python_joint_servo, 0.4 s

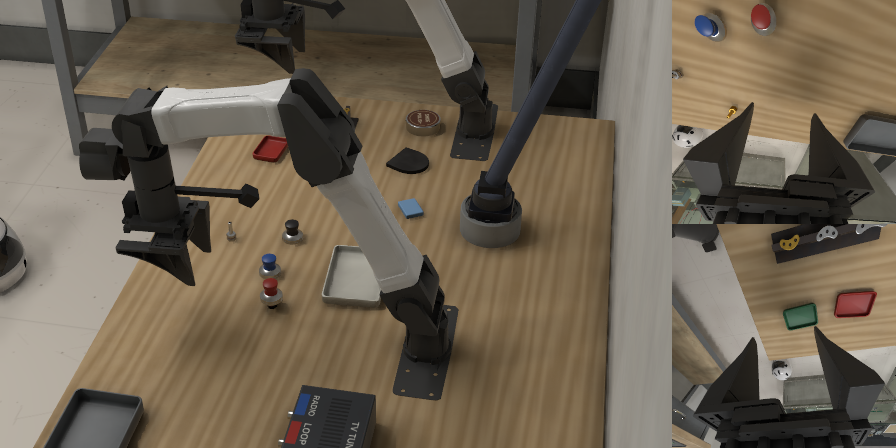R joints 1 26 71 84 92 1, 399 -298 127, -2 -4 -100, 0 100 -4, 75. L joints 0 27 73 82 90 1, 400 297 112, -4 0 -100, -1 100 0, 75. Camera -96 1469 1132, 19 -77 -61, -98 -21 -3
right.servo_j([0.021, 0.462, 1.234, 1.467, 1.606, 0.019])
right.gripper.move(0.075)
left.servo_j([0.006, 0.477, 1.274, 1.430, 1.572, 0.015])
left.gripper.move(0.075)

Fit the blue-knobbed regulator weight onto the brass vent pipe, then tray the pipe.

left.servo_j([0.027, 0.475, 1.279, 1.390, 1.573, 0.040])
left.gripper.move(0.050)
